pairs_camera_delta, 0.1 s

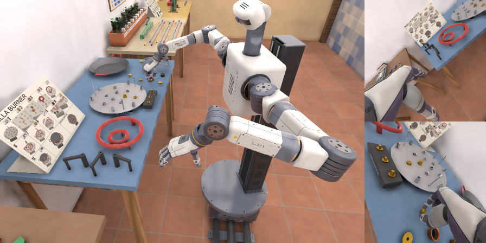R -213 -286 1592, 1 78 62, -90 28 -34, 2, tips 15 35 124, 15 61 125, 6 44 65, -10 41 58, -21 41 53. L -3 135 784, 0 78 63, 98 12 -16, 96, tips 15 12 123, 21 -106 124, 4 -106 125, -13 -107 122, -28 -104 102. Base. Camera 819, -1 -78 -63

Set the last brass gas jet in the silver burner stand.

R: position x=-8 y=-11 z=-33 rotation rx=-0.1 ry=-6.9 rz=-5.5 grip=-2 thumb thumb_x=+1 thumb_y=+14 thumb_z=-4 index index_x=+2 index_y=-13 index_z=-4 middle middle_x=+0 middle_y=+0 middle_z=-2 ring ring_x=-1 ring_y=+1 ring_z=-1 little little_x=+0 little_y=+1 little_z=-2 | L: position x=+0 y=+0 z=+0 | base forward=+0 left=+0 turn_left=+0.0
